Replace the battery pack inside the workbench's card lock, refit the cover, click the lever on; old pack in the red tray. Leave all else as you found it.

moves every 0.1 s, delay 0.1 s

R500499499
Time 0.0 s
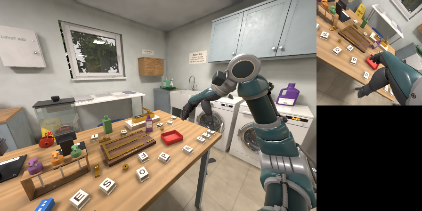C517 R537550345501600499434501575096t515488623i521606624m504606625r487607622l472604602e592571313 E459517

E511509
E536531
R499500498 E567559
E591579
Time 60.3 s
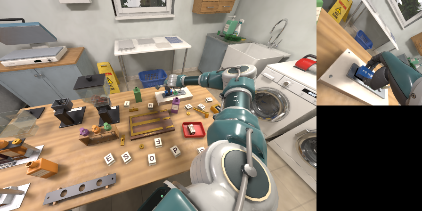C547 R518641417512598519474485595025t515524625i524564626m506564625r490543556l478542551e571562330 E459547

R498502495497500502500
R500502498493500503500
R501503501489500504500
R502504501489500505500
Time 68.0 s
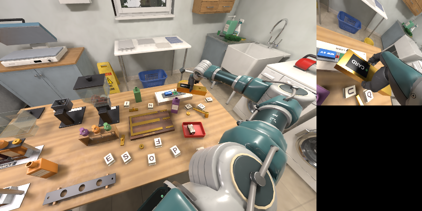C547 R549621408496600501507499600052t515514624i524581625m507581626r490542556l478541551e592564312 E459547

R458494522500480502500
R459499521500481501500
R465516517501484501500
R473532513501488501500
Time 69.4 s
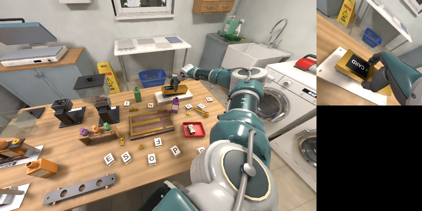C547 R529635420494600501475498597052t515514624i524581625m507581626r490542556l478541551e577562326 E459547

Re498497502
hold
hold
hold
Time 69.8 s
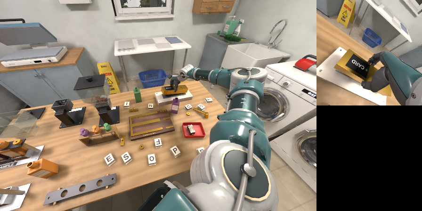C547 R529635420494600501475498597052t515514624i524581625m507581626r490543556l478541551e577562326 E459547

R500500498502500497500
R499501499503501494500
R498504499503501495500
R498506498
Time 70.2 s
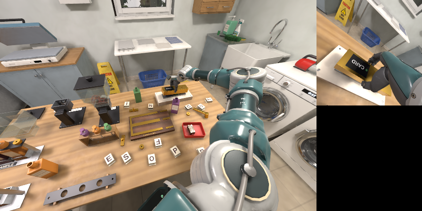C547 R529637420500600504475496597052t515514624i524581625m507581626r490543556l478541551e576562327 E459547

R500509498
R500508498
R500507498
R499505498
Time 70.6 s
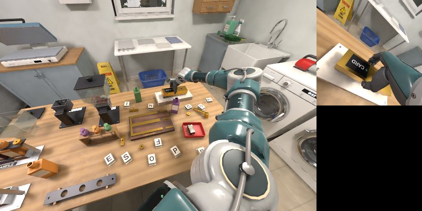C547 R529641420500600504475496597052t515514624i524581625m507581626r490543556l478541551e575562327 E459547

R499505498500500499500
R498504497500500498500
R498503497501500497500
R499503498
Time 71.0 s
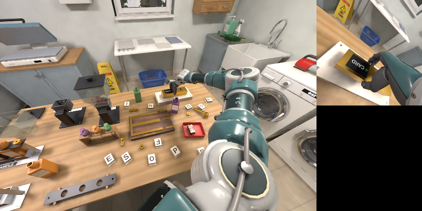C547 R529643420502600504475497597052t515514624i524581625m507581626r490543556l478541551e573563328 E459547

R499504498501500498500
R500504498
hold
R500500498
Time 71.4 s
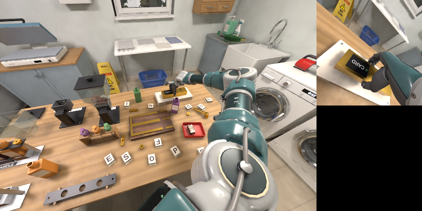C547 R529645420503600505475496597052t515514624i524581625m507581626r490543556l478541551e573563329 E459547

R500500498
hold
Rt502526495i499489499m499485496
Rt501509499i500496500m500495499
R500499498t500499500i500501500m500501500
Rt500499500i500501500m500501500
Rt500499500i500502500m500502500
Rt500499500i500502500m500502500
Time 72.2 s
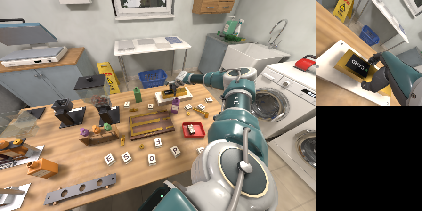C547 R529645420504600505475496597057t515511624i524583625m507583626r490543556l478541551e572563329 E459547

R500496498t500494500i500506500m500506500r500499501l500499501
R500484498t500490500i500509500m500509500r500499502l500499504
R501471497500501500500t500493500i500506500m500506500r500498506l500499503
R508464491500505499500t500497500i500501500m500502500r500499504l501499506
R516467483500510498500t500501500i500499500
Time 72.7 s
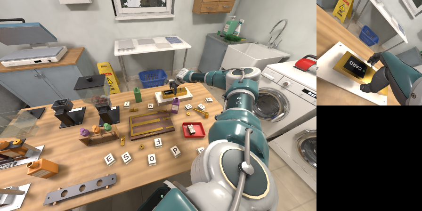C547 R530636419504600504478497597073t515503624i524590625m507591626r490541560l478540555e577562326 E459547

R525482475499514497500r500498503
R531498471499517496500r500498503l500500502
R533507470499519496500r500499503
R533508469499519496500e518507482
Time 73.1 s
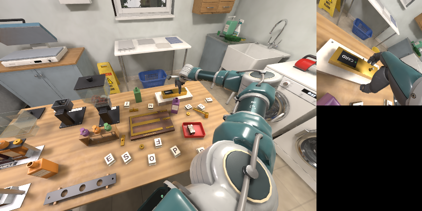C547 R540633410508600502497499600071t515504624i524590625m507590626r490539563l479540559e586562319 E459547

R533507469498518496500r500501501e516508482
R533507469498518496500r500501501l500499501e515507482
R532506469499519496500r500501501e513505483
R533507469499519496500r500500501e513506482
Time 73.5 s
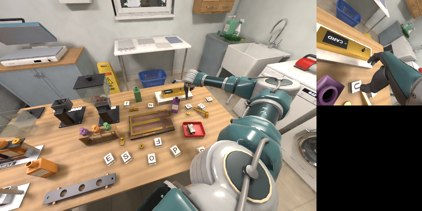C547 R554635397513599496524501597071t515504624i524590625m507590626r490540565l478539560e593564311 E459547

R533507469498518496500
R533508469498518496500
R533508469498518496500
R533508469498519496500
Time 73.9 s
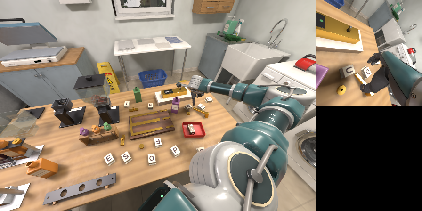C547 R568639384516598490548501587071t515504624i524590625m507590626r490540566l478539560e598566304 E459547

R532507470499518496500e508505486
R530507472499517496500e509506484
R525506477499514497500
R518504483499510498500
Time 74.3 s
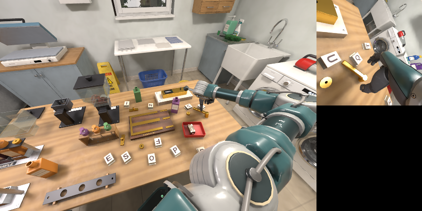C547 R582643372517597483570500571071t515504624i524590625m507590626r490540566l478539560e602568297 E459547

R509501490499505499500
hold
hold
R499500500
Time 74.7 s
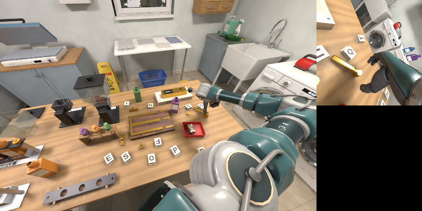C547 R584643369517597481574500568071t515504624i524590625m507590626r490540566l478539560e603568296 E459547

R499501500t500503500i500497500m500497500
R500509499t500508500i500491500m500492500
R500518499t500512500i500488500m500488500
R501525499t500511500i500488500m500488500e493492514
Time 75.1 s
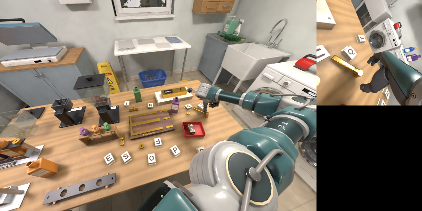C547 R585647370517597481574500568057t515510624i524582625m507583626r490540566l478539560e602567298 E459547

R500527499t500511500i500488500m500487500e491490517
R500523499t500510500i500488500m500487500e490491518
R500518499500499500500t500509500i500488500m500487500e491494515
R500510498t500510500i500488500m500487499
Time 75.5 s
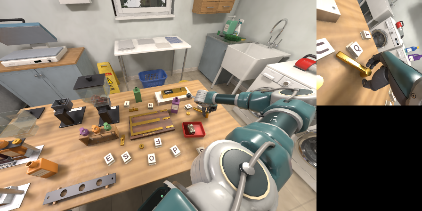C547 R585656370517597481574500568032t515522625i524569625m507569626r490540566l478539560e598563304 E459547

Rt500511500i500494500m500497499
Rt500507500i500495500m500502499
Rt501510497i499496498m499493497r500501499l501501499
Rt502519493i498489496m499485494r500500497l501500497
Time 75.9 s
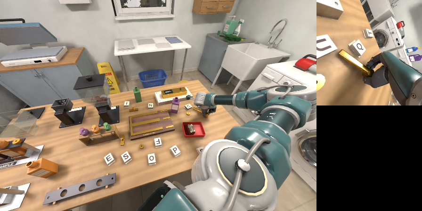C547 R585658369517597481573500568020t515529625i524562626m507565625r490540565l478539560e598563305 E459547

Rt502519492m499484494
Rt502522492i498488496m499485495r500500497l501500497
Rr500500497l501500497
R499498500i498490497
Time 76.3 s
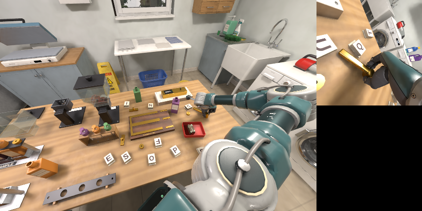C547 R585658369517597481573500568017t516528624i524559625m506562625r491540562l479539557e598563304 E459547

Rr499500497l500500498
R499499500r499500497l500500498
hold
Rt501522493r500501498l500501498
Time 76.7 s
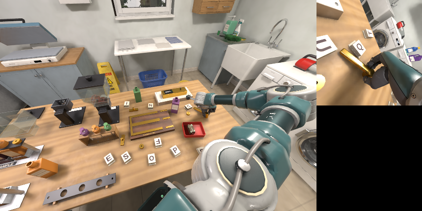C547 R585658370517597481573500568017t516529624i524558625m506562626r490540559l479539554e598563305 E459547

hold
R500492499
R500479499r500501499l500501499
R497465501501501500500
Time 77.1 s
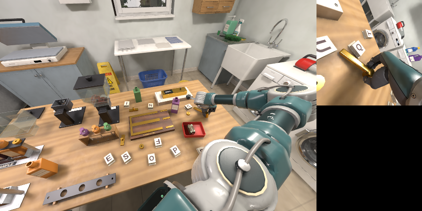C547 R585655370517597481573500568017t516529624i524558625m506562626r490541557l479540552e599563303 E459547

R494456505501502500500
R487457515502504501500t500523492i498490496m500485493r500502499l500501499
R480466526504507502500t501527490i497489495m500483492
R473477535506509503500t501529488i497487494m500482491
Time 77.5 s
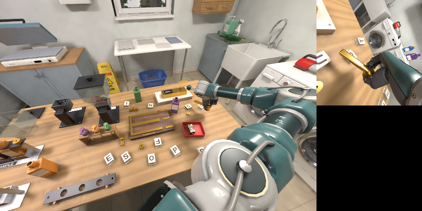C547 R579637378514598484578499563016t515529624i524558625m506562626r490543556l478542551e599563303 E459547

R470484539507510504500t502531488m499481491r499501500
R469488540507511504500
R469489539507511504500
R469488539507510504500
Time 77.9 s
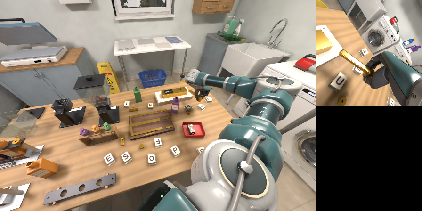C547 R568633393507599491586499551016t515529624i524558624m505562626r490543556l478542551e588562317 E459547

R470488539507510504500e464496532
R470488539507511504500e461495532
R470488538508511503500e458497530
R470489537507510503500e456499527
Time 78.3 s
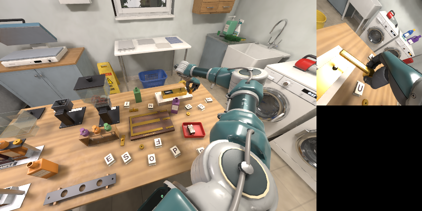C547 R554628412500600501593499536016t515529624i524558624m505562626r490543556l478542551e572561329 E459547

R471489536507510503500e453500524
R476494530506508503500e457502520
R484504519504505502500
R493509508503503501500
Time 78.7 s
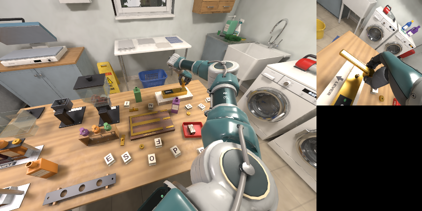C547 R546627424497600507597501526016t515529624i524558624m505562626r490543556l478542551e556561337 E459547

hold
R500500499
hold
Ri498488496m500480490
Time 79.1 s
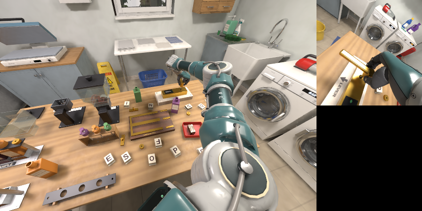C547 R545628424497600508597501525016t515529624i524558624m505562626r490543556l478542551e554562338 E459547

R499500499499497501500
R498504501498493501500
R498506502498492501500
R499507501
